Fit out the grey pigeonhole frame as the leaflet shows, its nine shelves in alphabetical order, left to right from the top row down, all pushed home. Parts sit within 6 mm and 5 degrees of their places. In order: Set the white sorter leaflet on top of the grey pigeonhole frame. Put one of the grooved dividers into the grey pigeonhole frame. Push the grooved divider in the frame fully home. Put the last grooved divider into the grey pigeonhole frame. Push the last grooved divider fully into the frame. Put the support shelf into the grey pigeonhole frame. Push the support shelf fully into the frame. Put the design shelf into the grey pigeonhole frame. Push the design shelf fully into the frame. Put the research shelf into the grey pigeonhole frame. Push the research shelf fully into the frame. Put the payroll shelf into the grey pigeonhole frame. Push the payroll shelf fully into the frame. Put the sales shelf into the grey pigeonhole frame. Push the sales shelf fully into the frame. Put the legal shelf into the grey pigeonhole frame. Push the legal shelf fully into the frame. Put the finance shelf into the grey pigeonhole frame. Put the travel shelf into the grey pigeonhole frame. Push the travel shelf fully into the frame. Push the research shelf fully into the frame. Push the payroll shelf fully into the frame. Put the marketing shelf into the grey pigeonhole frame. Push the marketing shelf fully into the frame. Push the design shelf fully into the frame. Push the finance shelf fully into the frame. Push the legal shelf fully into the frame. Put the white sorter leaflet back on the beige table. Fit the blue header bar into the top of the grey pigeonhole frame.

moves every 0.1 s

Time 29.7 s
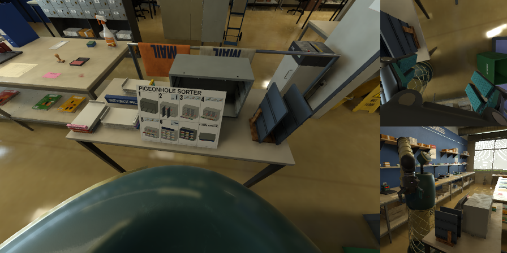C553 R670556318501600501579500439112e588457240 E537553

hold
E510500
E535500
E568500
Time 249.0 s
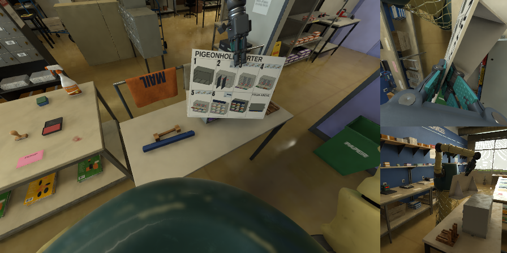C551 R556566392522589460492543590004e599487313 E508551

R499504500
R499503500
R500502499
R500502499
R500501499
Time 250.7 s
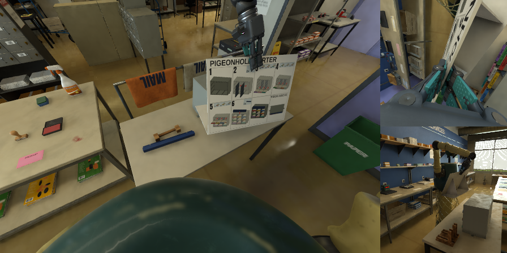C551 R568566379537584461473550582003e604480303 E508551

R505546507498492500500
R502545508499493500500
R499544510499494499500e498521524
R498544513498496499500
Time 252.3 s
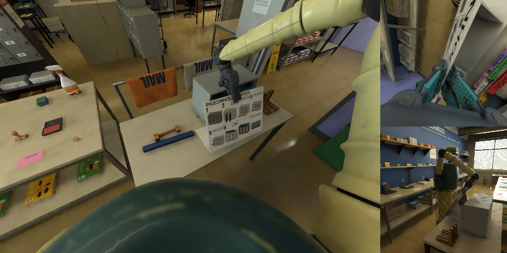C551 R567620393545582466461552576003e596506330 E508551

R498518505500496494500
R497515503500498496500
R500512501500499498500
R501511500e500508505
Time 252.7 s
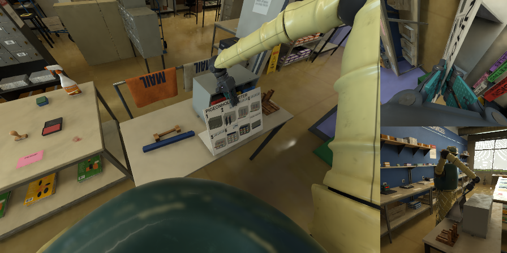C551 R567626395552579469462555574003e591509333 E508551

R500510500e502508504
R499510500
R499509500
R499508499
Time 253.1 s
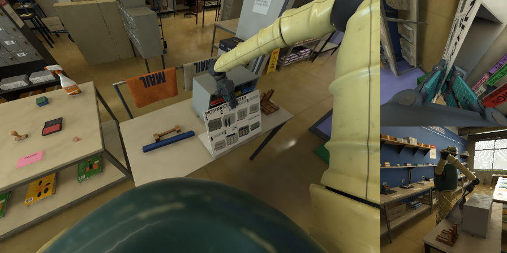C551 R567632395552579469461555574003e591512335 E508551

R500505499
hold
hold
hold
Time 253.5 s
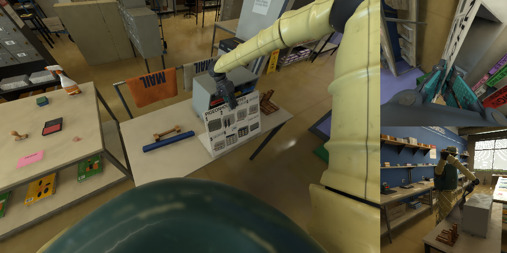C551 R567632395551580469461554574003e591512336 E508551

R500500501500500500500
hold
hold
hold
R499499500
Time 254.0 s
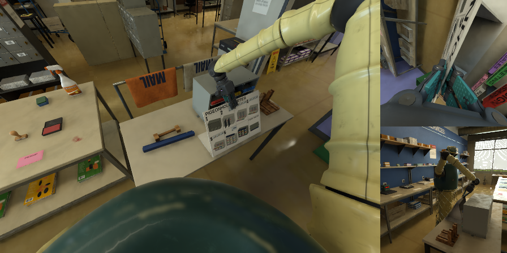C551 R567632395551580469461554575003e592512335 E508551

hold
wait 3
R500500500500500500524
hold
hold
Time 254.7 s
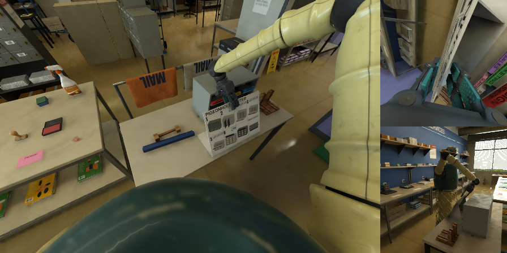C551 R567632395551580469461554575031e592512335 E508551

hold
hold
hold
R493491503499500499500
R486480507499500499522
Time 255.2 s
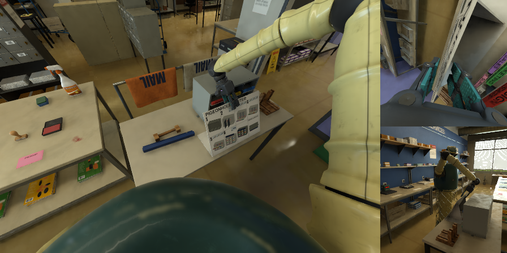C551 R567632395551580469461554575030e590512336 E508551

R479470511
R474465511e485489497
R466467504501500501500e485488496
R460473494502501502500e485486495
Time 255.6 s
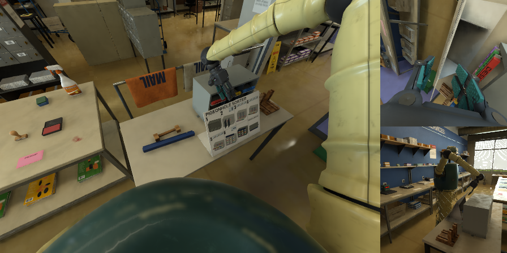C551 R554617399551580469461554575052e584507334 E508551

R455479487502502503500
R451486483502502504500
R450494481502502505500
R450500480503502505500e485495498
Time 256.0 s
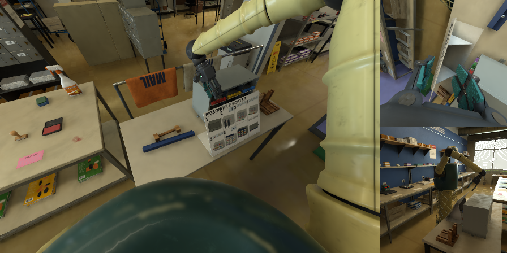C551 R533611393546584471460549577052e576501332 E508551

R451506480503502506500e486499501
R451510480503502506500e484500502
R451514480504503506500e483502503
R451519480504503507500
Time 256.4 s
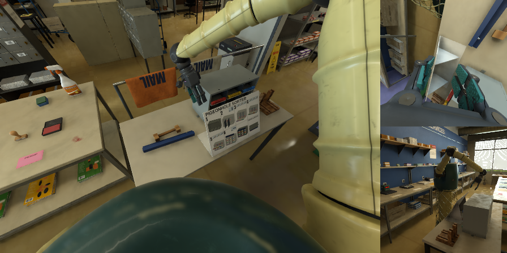C551 R512614384538589474459541581052e568501333 E508551

R453522481504502508500
R455525482504503508500
R457528483505503508500
R458531483506503508500e484510508
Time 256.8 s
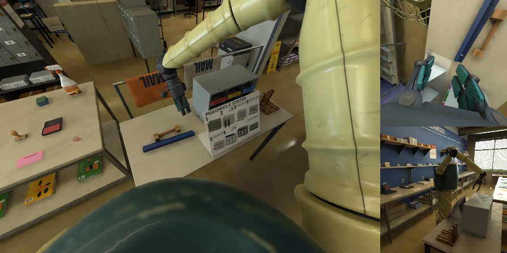C551 R491625376528594479458531585052e559503335 E508551

R459533483506503508500
R461535484506503509500
R464538485506504509500
R465539486506504509500
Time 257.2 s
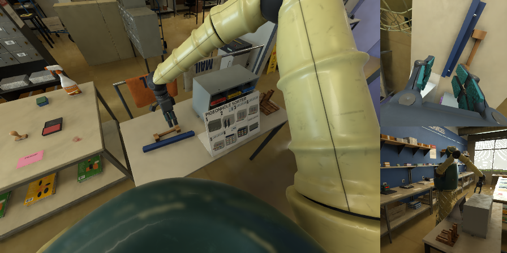C551 R476639370518597486459520589052e550508338 E508551

R468541487507503509500e478515506
R472541489507503509500
R480536492505503507500
R488529494504502505500
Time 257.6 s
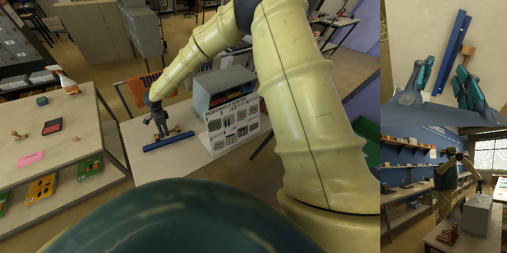C551 R462658365505600495462507592052e539515341 E508551

R494520497
R498513499
R500508501
R500505500
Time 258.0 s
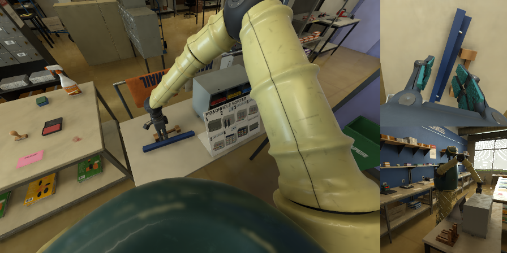C551 R460664364503600497463504593052e536517342 E508551

hold
hold
hold
R506510502
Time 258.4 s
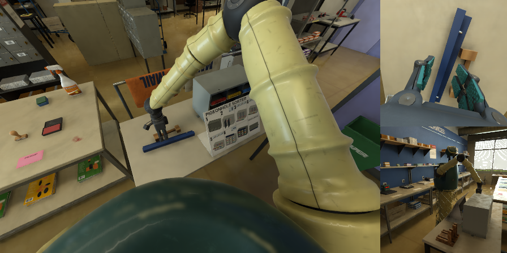C551 R460665364502600497463504593052e535518342 E508551

R512520505
R516526507
R517527508500500500490e506517509
R513524505e504516508
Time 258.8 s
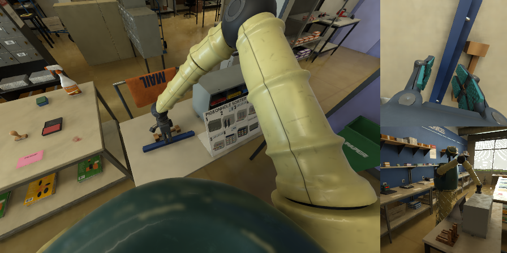C551 R467675367503600497463504593052e537524345 E508551

R507520503e499512505
R503517501501500500500e495510503
R500515500e496510503
R500514499e498511504
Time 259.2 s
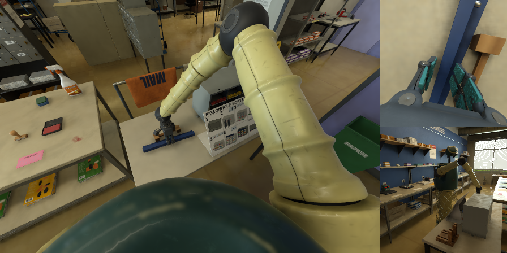C551 R469683368502600497463504593042e536530347 E508551

R500513500e501512505
R500507500
hold
hold
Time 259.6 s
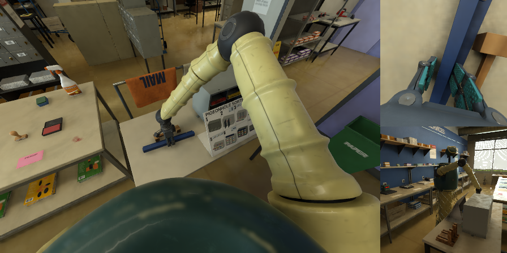C551 R469687368502600497463503593042e536533348 E508551

R500500500500500500460
R500500500500500500460
R500500500500500500460
R500500500500500500474
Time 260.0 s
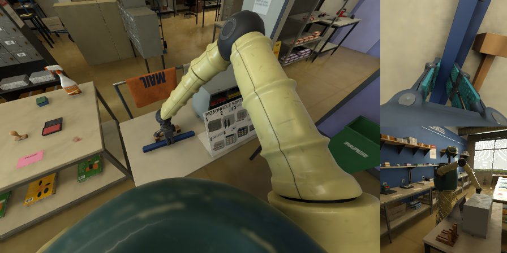C551 R469687368502600497463503593024e536533348 E508551

hold
hold
R500487500
R500472500
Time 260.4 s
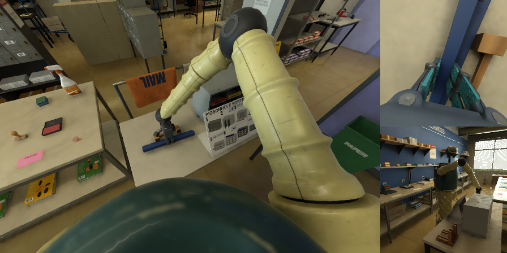C552 R469683368502600497463503593024e537532347 E508551

R499460501500501500500
R498454505500504500500e517474491
R497451514500508500500e519476491
R497451521499513500500e517477491
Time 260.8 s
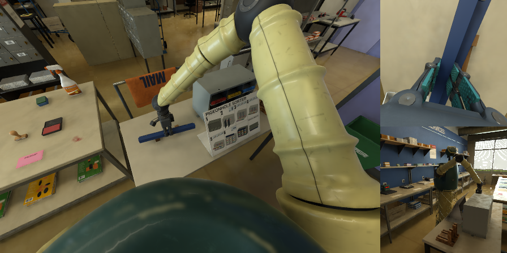C551 R468663372502600498471503596024e543519344 E508551

R497451526499516500500e514480492
R498453529500517500500e512482492
R501455530500518500500e510484492
R504456532500518500500e508484492
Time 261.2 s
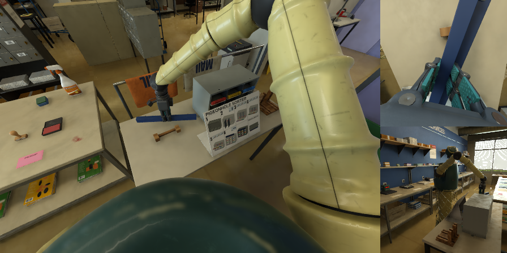C551 R468643385501600496498504600024e548511340 E508551

R506458533500518500500e508487493
R507459534500519500500e507489494
R510461534500519500500e506491495
R513462536501518499500e505492495
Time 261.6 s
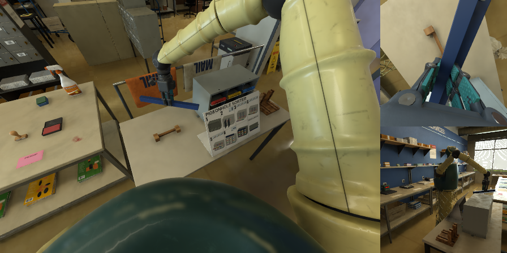C551 R472625400500600496527504596024e552506337 E508551

R517464537501518499500e505494496
R520466538500518500500
R523469539500518500500
R525473539500517500500
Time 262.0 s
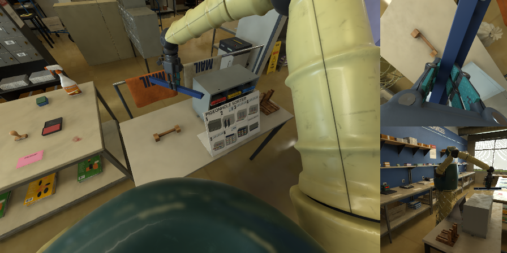C551 R481610417499600496552504585024e554504336 E508551

R528476538501516500500
R531478538501515499500
R534482538500514499500
R536487538500513500500e510515510
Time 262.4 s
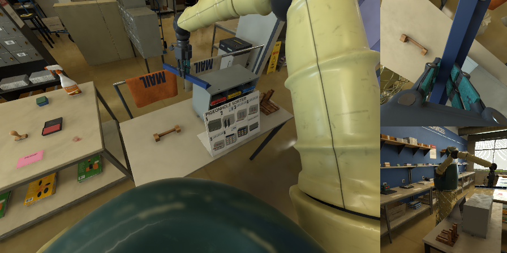C551 R496601434499600496570504571024e557507338 E508551

R538493538501511500500e512518511
R541498536501510500500
R539505531500508500500
R533513526500506499500
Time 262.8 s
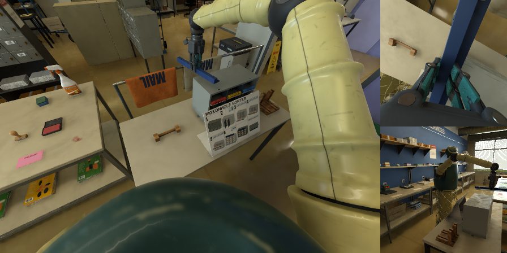C551 R513602448497600496580505560024e561516343 E508551

R521522517501503499500
R509525507
R503524501
R500520499
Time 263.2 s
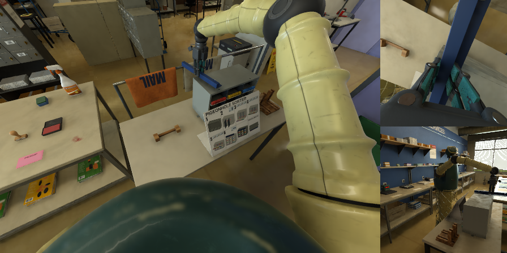C551 R518612452498600496581504559024e563523346 E508551

R499516499
R499510500
R500504500500501500500
hold
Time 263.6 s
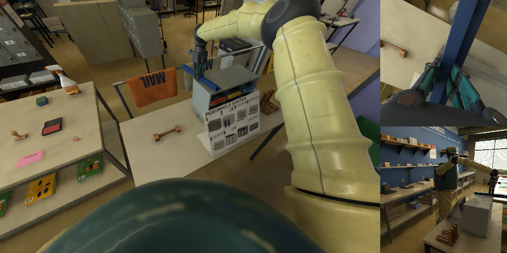C551 R518616452498600497581503559024e563525347 E508551

hold
hold
R500500499500500500532
hold
hold
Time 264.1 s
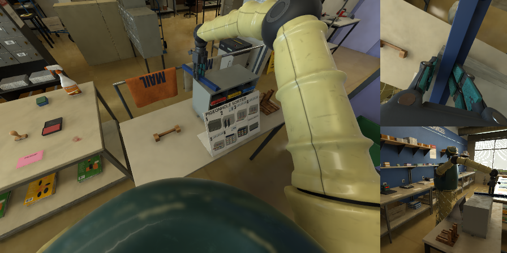C551 R518616452498600497581503559038e563525347 E508551

hold
hold
hold
Re508505502
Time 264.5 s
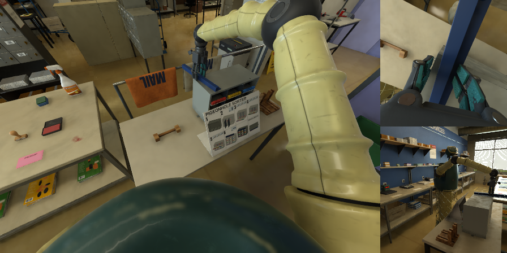C551 R518616452498600497581503559056e563525347 E508551

R499500500e515511504
Re519516505
Re519518506
Re519518505
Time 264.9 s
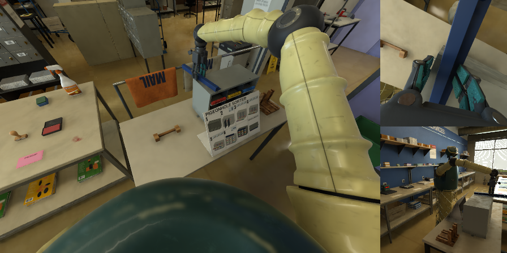C551 R517617452498600497581503558056e570531348 E508551

Re518519505
Re516520505
R500500500e515520504
Re514522504
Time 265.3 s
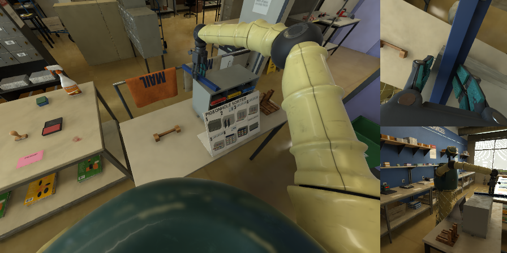C551 R517617452498600497581503559056e577539350 E508551

Re513523504
Re511523504
R500500500e510525504
Re509526504
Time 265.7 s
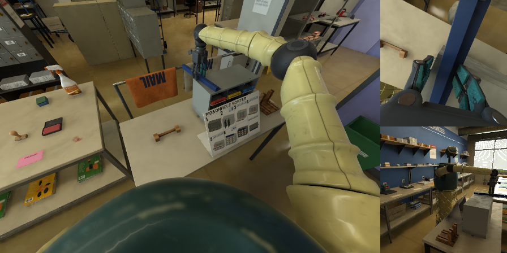C551 R518616452498600497581504558056e583550352 E508551

R499500500e507526503
R498500501e504524502
R494499507503499497500e492514504
R487498514506499494500
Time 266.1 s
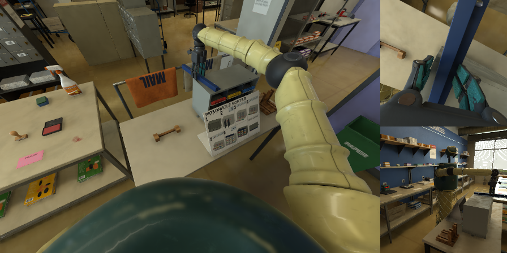C551 R516616454501600499581500559056e583559353 E508551

R481498517508500490500
R481498518510500487500
R484498516511500485500
R487499512512500485500
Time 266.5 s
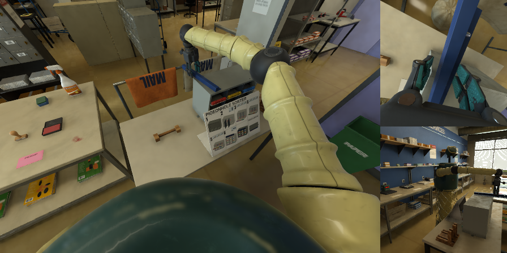C551 R509616461520597513579476557056e569555355 E508551

R490499508512500485500e478492500
R492499505512500485500
R494501503512500485500
R495501500511499485500
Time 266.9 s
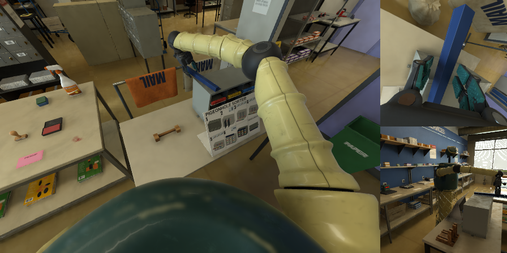C551 R506616464541587529570450551056e560552355 E508551

R497500499511500485500
R498501498511500485500e485494499
R498502498511500485500
R498502499511500485500
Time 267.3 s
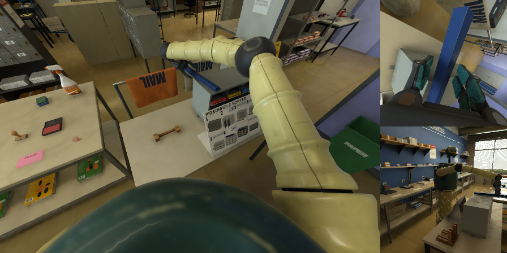C551 R506617463557572541558430542056e554548354 E508551

R498502499511500485500
R499503499511500485500
R500503499511500485500e481504499
R500503499511500485500
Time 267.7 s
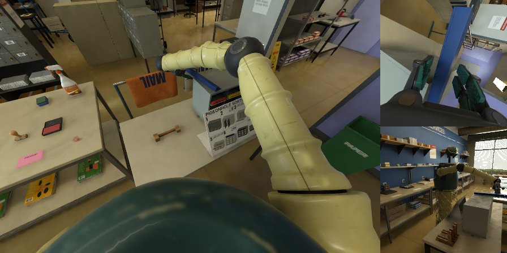C551 R505618463572546552538411527056e545548354 E508551

R500503499510501485500
R499503500510501485500
R500502500511500486500e481513500
R501502500511500486500
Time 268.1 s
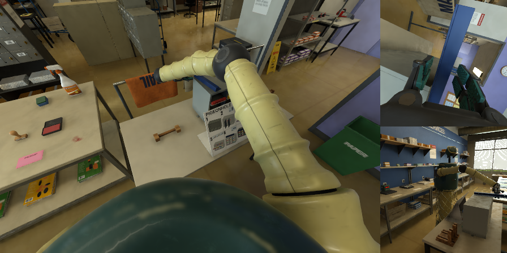C551 R506619463580521557517402512056e536552353 E508551

R501502500508500488500
R500501500506500491500
R500500500504500494500
R501500500503500497500
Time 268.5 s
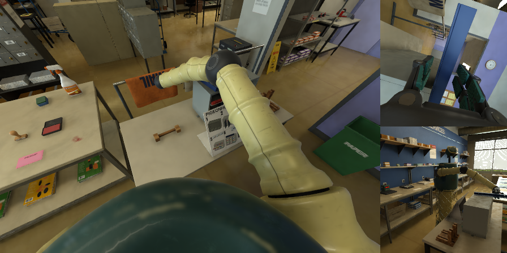C551 R506619463581506558505400503056e530557353 E508551

R501500501502500498500
R500500500
hold
hold
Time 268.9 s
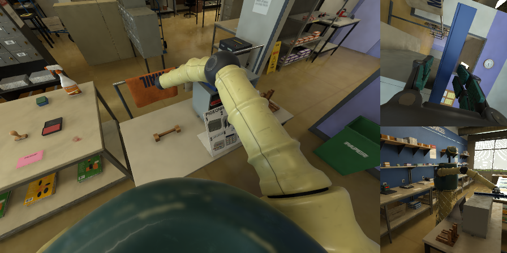C551 R506619463581504558504400502056e530557353 E508551

hold
hold
R500500500502499498492
R500499499503499496460
R500500499502499497460
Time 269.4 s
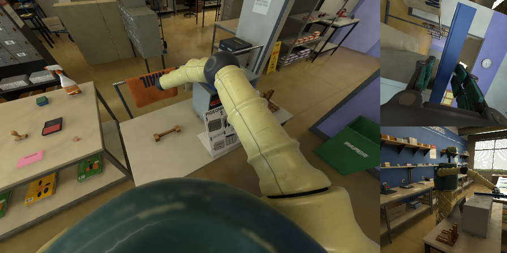C551 R506619463581501559501400500037e529558353 E508551

R500499499501500499463
R501500500
hold
hold
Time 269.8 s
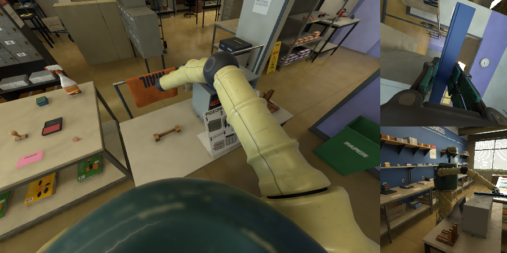C551 R506619463581499559500400499029e528558353 E508551

hold
R500488500e504493500
R500476499500499501500e508481499
R503471498498497503500e515470498
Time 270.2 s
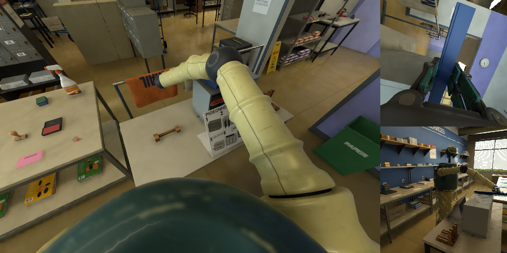C552 R506613463580501560501400499029e530554352 E508551

R505475496496494504500
R509481496494492506500
R511487494492490508500
R512491493491489509500
